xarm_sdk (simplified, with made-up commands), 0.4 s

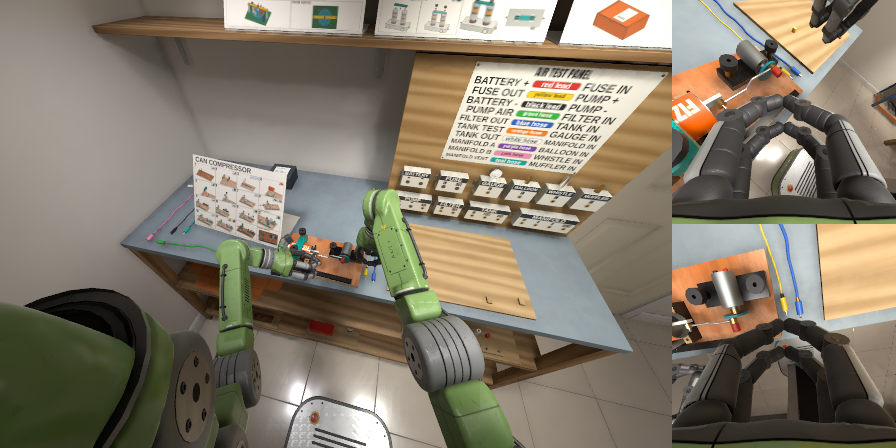R 549 11 141, 10 3 -99, -19 -98 -4, 0, tips 18 -6 146, 18 7 146, -18 7 146, -18 -6 145. L 496 180 106, 35 -77 -53, -75 -57 33, 0, tips 18 5 146, 18 -8 146, -18 -7 146, -18 6 146. Base. Camera 110 19 772, 65 15 -74, 23 -97 0
right.set_servo_cartesian([549.0, 10.8, 140.7, -177.4, -5.3, -10.9])
right.set_gripper_position(0)
right.move_thumb(18.1, -6.2, 146.1)
right.move_index(18.4, 6.8, 146.1)
right.move_middle(-18.4, 6.6, 145.6)
right.move_ring(-18.4, -6.4, 145.4)
left.set_servo_cartesian([496.0, 179.9, 105.5, 147.9, -51.3, -27.0])
left.set_gripper_position(0)
left.move_thumb(18.0, 5.0, 145.7)
left.move_index(18.4, -8.0, 145.9)
left.move_middle(-18.4, -6.6, 145.9)
left.move_ring(-18.4, 6.4, 146.0)
base.move(0.0, 0.0, 0.0)

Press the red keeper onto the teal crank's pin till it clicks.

right.set_servo_cartesian([547.3, 13.7, 140.3, -177.5, -5.9, -10.7])
right.move_thumb(18.1, -3.7, 145.1)
right.move_index(18.4, 3.0, 144.5)
right.move_middle(-18.4, 3.5, 144.2)
right.move_ring(-18.4, -3.2, 144.0)
left.set_servo_cartesian([551.8, 176.4, 182.0, 168.7, -46.2, -60.1])
left.move_thumb(18.0, 2.5, 144.6)
left.move_index(18.4, -5.0, 144.1)
left.move_middle(-18.4, -2.9, 144.2)
left.move_ring(-18.4, 2.9, 144.2)
base.move(-0.1, -0.2, 0.0)
